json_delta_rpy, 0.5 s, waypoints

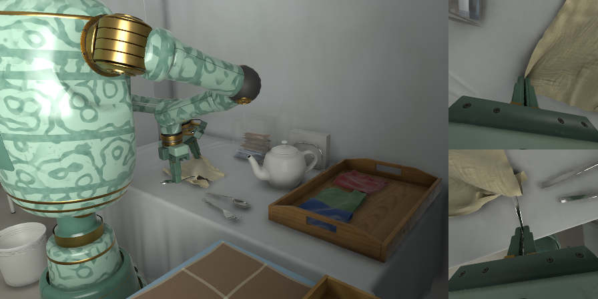R 323 -23 54, 2 0 -100, -15 -99 0, 5. L 576 159 24, 28 -9 -96, -96 -2 -28, 2. Base. Camera -332 -884 495, 68 66 -31, 69 -72 -5

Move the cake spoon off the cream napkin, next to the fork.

{"right": {"position": {"x": -1.9, "y": -8.8, "z": 0.3}, "rotation": {"roll": -0.1, "pitch": 0.1, "yaw": -0.1}}, "left": {"position": {"x": 0.1, "y": 0.2, "z": 0.0}, "rotation": {"roll": 0.0, "pitch": -0.1, "yaw": 0.0}, "grip": 0.03}}
